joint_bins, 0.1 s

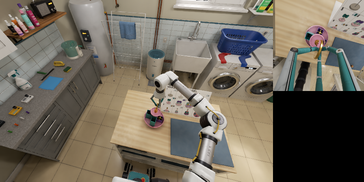R joints 98 25 -88 74 -87 99 -26, 587 -66 280, 0 -6 -100, -26 -96 6, 1, tips 0 -9 197, 5 4 198, -1 5 198. Torso joints 450. Base. Camera 55 8 1110, 61 12 -78, 19 -98 0

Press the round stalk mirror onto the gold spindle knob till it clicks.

127 128 128 128 128 127 128 103 128 128 128 128 128 128 128 128 128 128 128 128 128
